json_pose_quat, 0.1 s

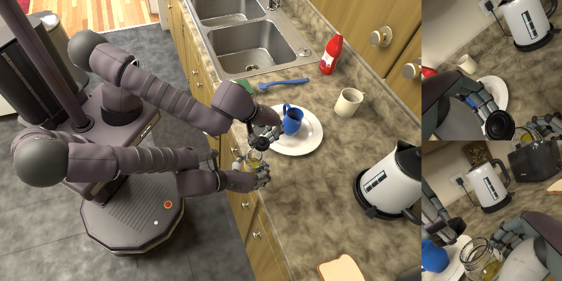R 643 124 89, 2 89 -45, 100 -2 -1, 52, tips 15 7 140, 21 73 141, 4 75 141, -12 72 136, -27 69 121. L 648 150 174, 0 0 -100, -63 -78 0, 43, tips 15 -12 140, 21 -71 141, 4 -69 141, -13 -63 136, -28 -65 120. Camera 755 -342 880, -29 49 -82, 88 48 -2
{"right": {"position": [0.643, 0.124, 0.089], "rotation": [0.367, -0.610, -0.596, -0.371], "gripper": 0.052, "thumb": [0.015, 0.007, 0.140], "index": [0.021, 0.073, 0.141], "middle": [0.004, 0.075, 0.141], "ring": [-0.012, 0.072, 0.136], "little": [-0.027, 0.069, 0.121]}, "left": {"position": [0.648, 0.150, 0.174], "rotation": [0.001, -0.943, 0.332, -0.001], "gripper": 0.043, "thumb": [0.015, -0.012, 0.140], "index": [0.021, -0.071, 0.141], "middle": [0.004, -0.069, 0.141], "ring": [-0.013, -0.063, 0.136], "little": [-0.028, -0.065, 0.120]}}

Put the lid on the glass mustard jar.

{"right": {"position": [0.645, 0.128, 0.089], "rotation": [0.366, -0.611, -0.596, -0.371], "gripper": 0.037, "thumb": [0.015, 0.037, 0.135], "index": [0.020, 0.056, 0.136], "middle": [0.004, 0.064, 0.138], "ring": [-0.012, 0.067, 0.135], "little": [-0.027, 0.070, 0.121]}, "left": {"position": [0.645, 0.151, 0.174], "rotation": [0.001, -0.944, 0.330, 0.001], "gripper": 0.028, "thumb": [0.017, -0.041, 0.134], "index": [0.020, -0.052, 0.136], "middle": [0.004, -0.059, 0.138]}}
